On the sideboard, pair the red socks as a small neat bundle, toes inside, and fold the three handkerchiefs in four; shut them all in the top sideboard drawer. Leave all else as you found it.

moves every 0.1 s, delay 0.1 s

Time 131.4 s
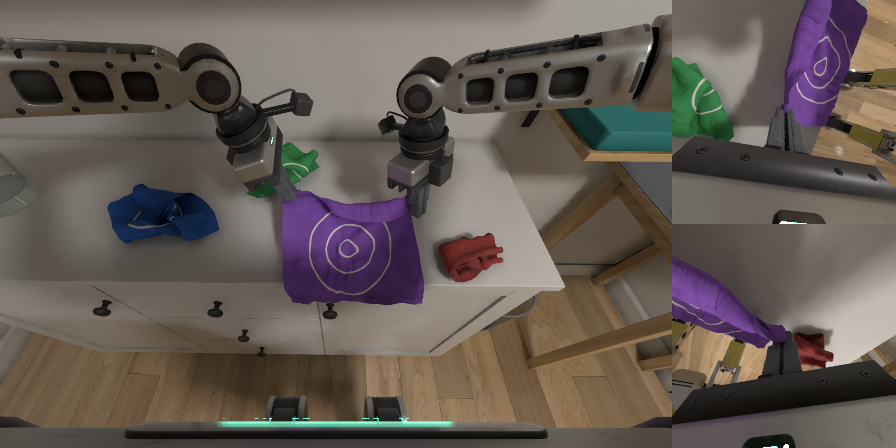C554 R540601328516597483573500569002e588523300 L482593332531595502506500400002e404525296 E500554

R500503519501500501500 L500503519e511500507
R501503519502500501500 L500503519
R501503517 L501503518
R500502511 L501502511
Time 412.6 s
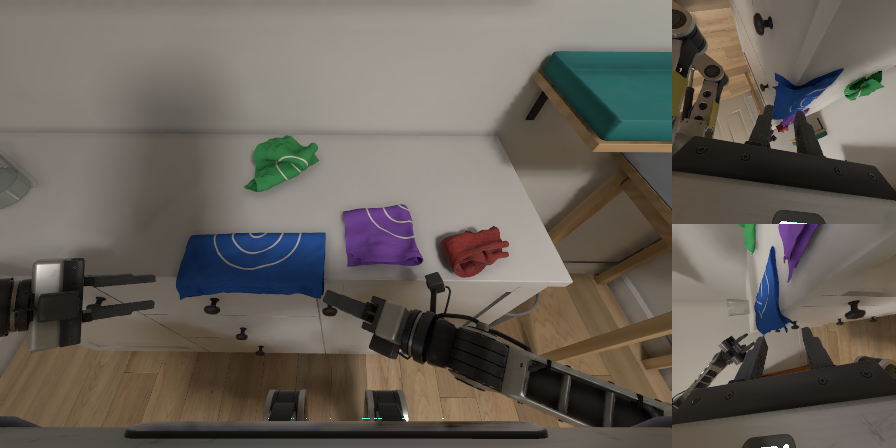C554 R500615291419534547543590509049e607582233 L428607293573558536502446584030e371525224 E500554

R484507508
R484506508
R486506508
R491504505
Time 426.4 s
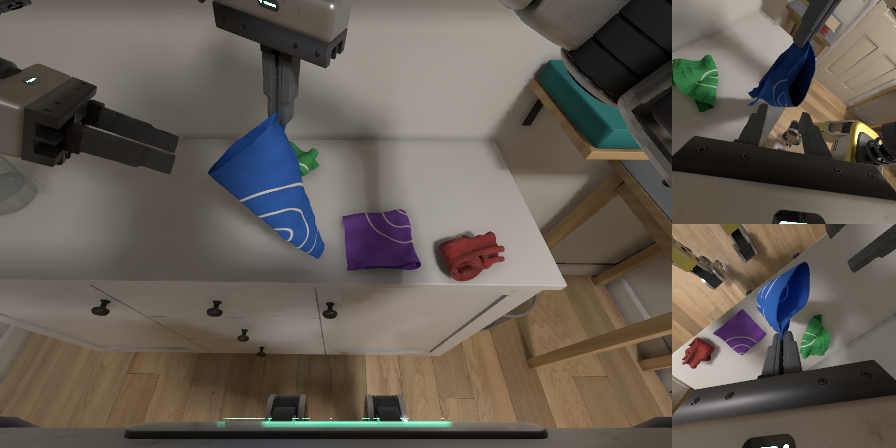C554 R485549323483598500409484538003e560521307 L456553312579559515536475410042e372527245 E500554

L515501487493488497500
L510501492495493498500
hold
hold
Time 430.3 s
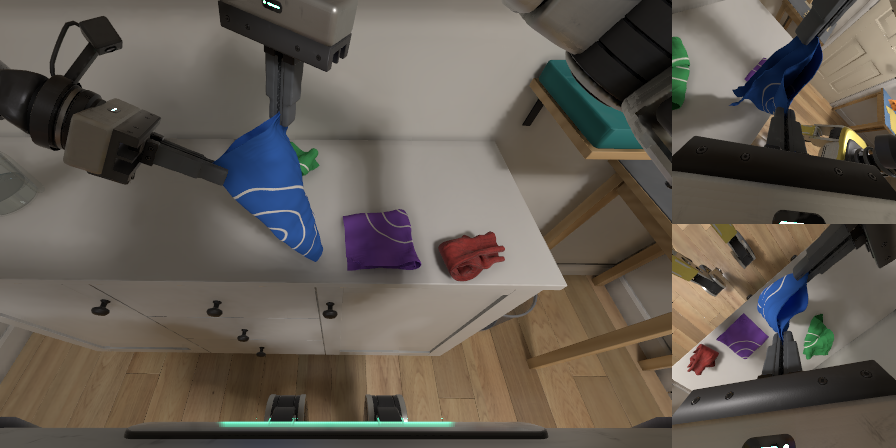C554 R486549322480598499413483546003e562521307 L467560312581559505532464412003e374530256 E500554

R504501494494515505500 L498495500504506506500
R504502494494515504500 L498497499504507505500
R504502494494516504500 L499496500505507505500
R504502494494516504500 L499496500505506506500
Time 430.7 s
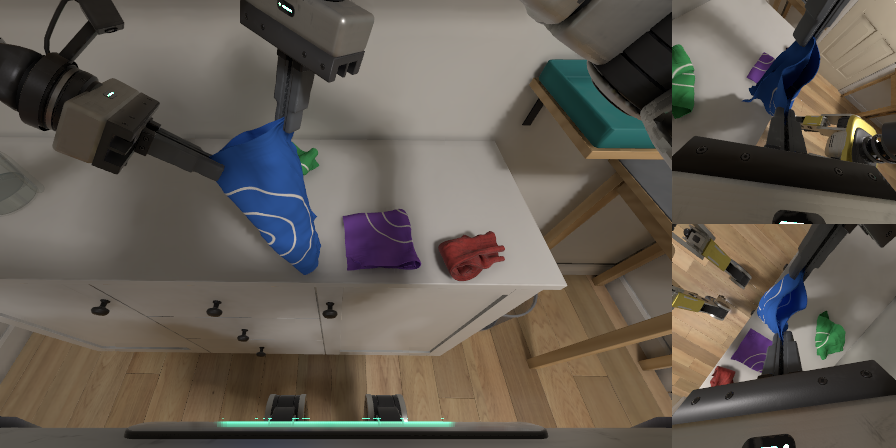C554 R488549319472596496427482566003e568524306 L467559311576565502526473407003e375528259 E500554

R504501494494515505500 L499496500504506506500
R504502494494515505500 L499496500504506506500
R503502494494515505500 L499496499505506505500
R502502493494515504500 L499496498505506505500
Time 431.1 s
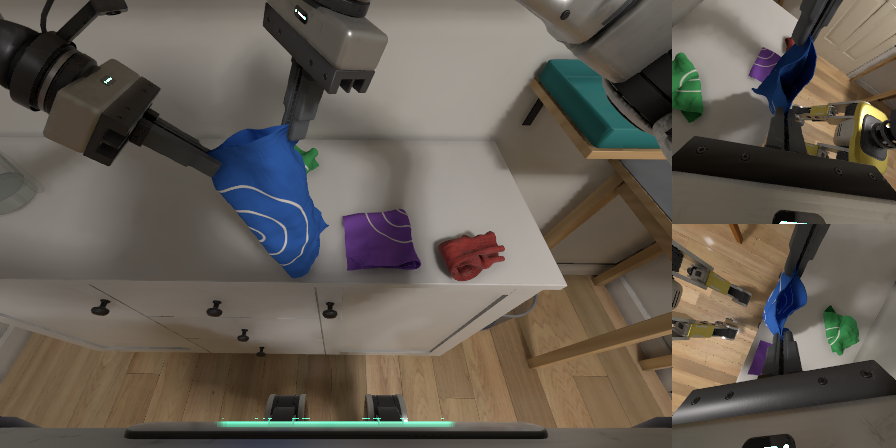C554 R489550317465593495445484582003e573527305 L466557311570572500519481404003e376527262 E500554

R501501493494516504500 L500496498505506505500
R501501493494516505500 L500496499504506506500
R502502493494515505500 L500496499504506506500
R502502493494515504500 L500496499504507506500
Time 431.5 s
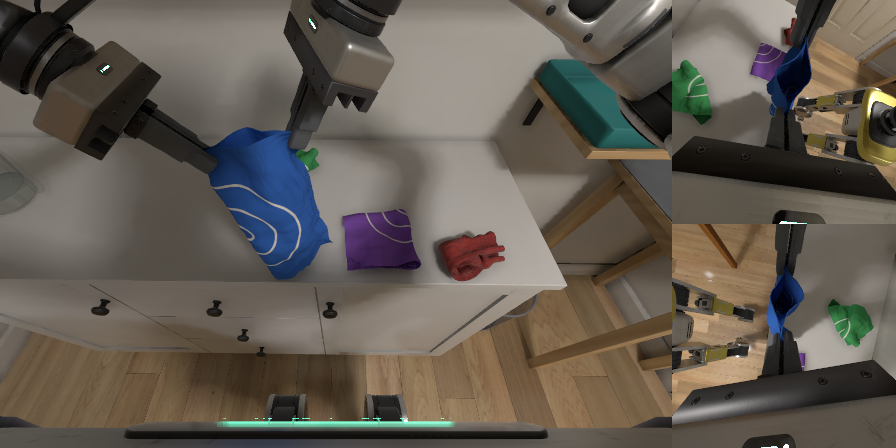C554 R490551314457590496467489594003e578530304 L466555311564577499512489401003e377526265 E500554

R502502493494515504500 L500496498505507505500
R501502493494515505500 L500496498505506505500
R502502493494516505500 L500495498505506506500
R502502492495515504500 L500496497504506505500
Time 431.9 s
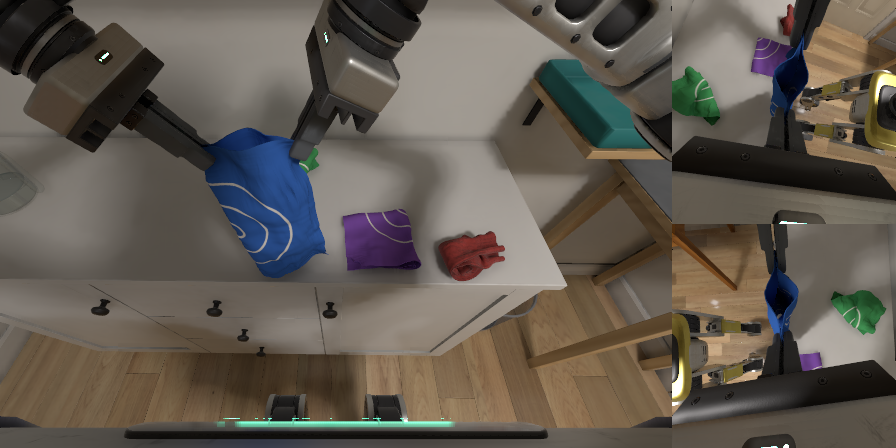C554 R491552311450587499489496599003e583533302 L466554310558582499503497400003e379524267 E500554

R503502486497509502500 L501498488502504503500
R503502479 L502501479
R504501475 L502502475
R504501474 L502502475
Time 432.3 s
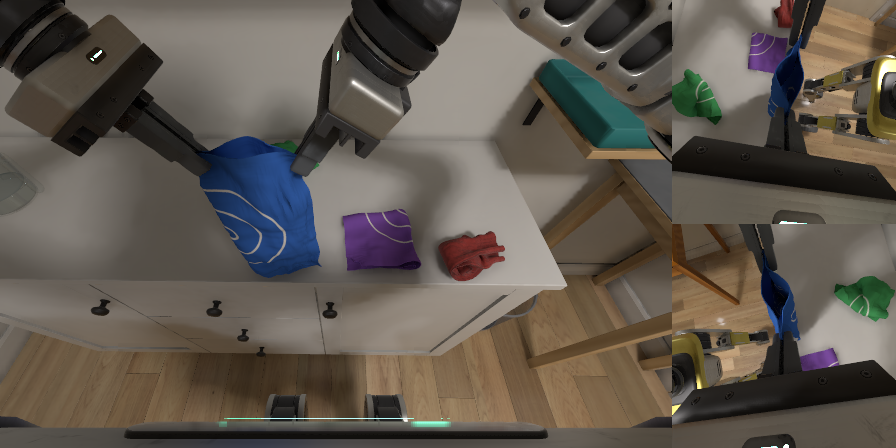C554 R492553305447585502504500600003e587535300 L466553305553585499497500400003e379523267 E500554

R504502474 L503502475
R504502477 L503502476
R503501486 L502501485
R501501495
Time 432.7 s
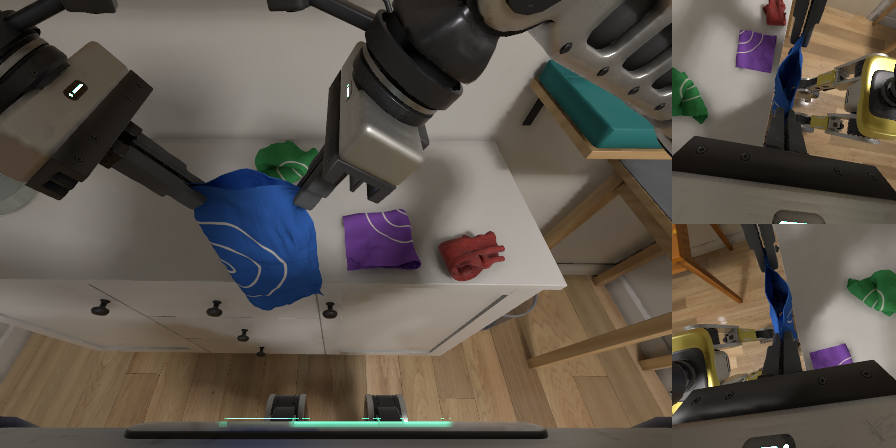C554 R493553294447585502504500600003e588535300 L467554295553585499497500400003e376524262 E500554

L500500500
hold
hold
hold
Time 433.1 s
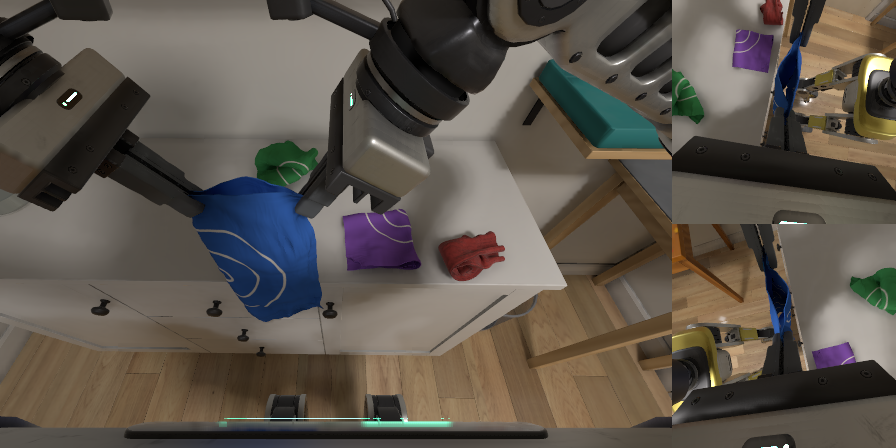C554 R494553293447585502503500600003e589535299 L468554293553585499497500400003e376524261 E500554

hold
hold
hold
hold
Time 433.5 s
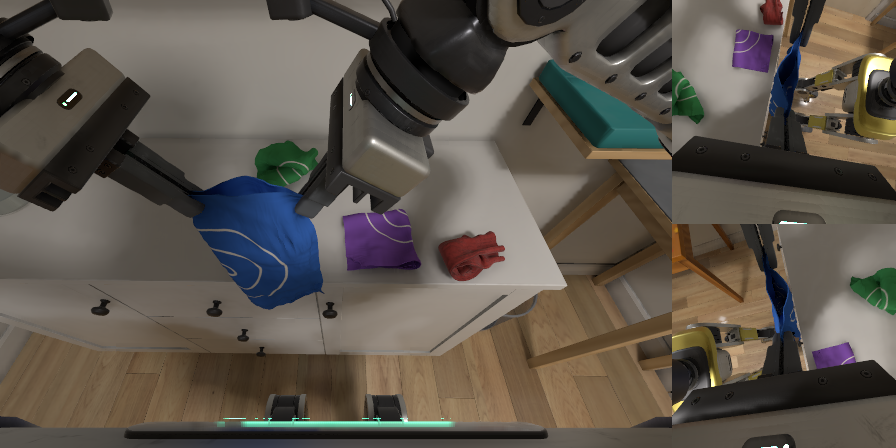C554 R494553293447585502503500600003e589535299 L467554293553585499497500400003e376524261 E500554

hold
hold
hold
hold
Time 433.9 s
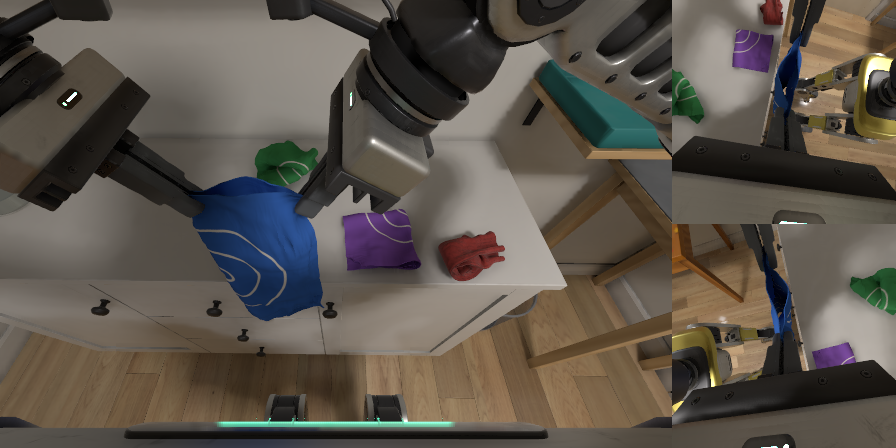C554 R494553293447585502503500600003e589535299 L467554293553585499497500400003e376524261 E500554

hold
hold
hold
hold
